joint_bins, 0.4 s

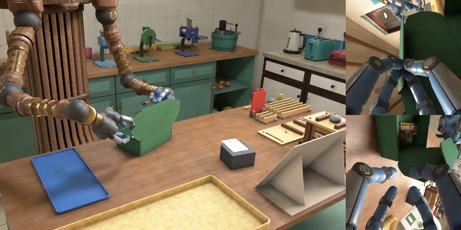R joints 49 54 -66 73 102 -88 -34, 746 -207 170, -6 82 -58, 67 46 58, 40, tips 0 -30 179, 29 0 179, 0 29 179, -29 0 179. L joints 95 18 -103 103 114 -46 -62, 671 73 199, 53 -83 18, -29 -38 -88, 2, tips 0 10 178, 12 0 178, 3 -11 178, -9 0 178. Torso joints 370. Base. Camera 1764 -1063 807, -61 69 -39, 75 67 2

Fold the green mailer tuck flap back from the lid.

128 128 128 128 128 128 128 52 128 128 128 128 128 128 128 128 128 128 128 128 129 126 128 129 128 128 125 0 128 127 129 128 128 129 126 127 129 128 128 128 128 128 128 128
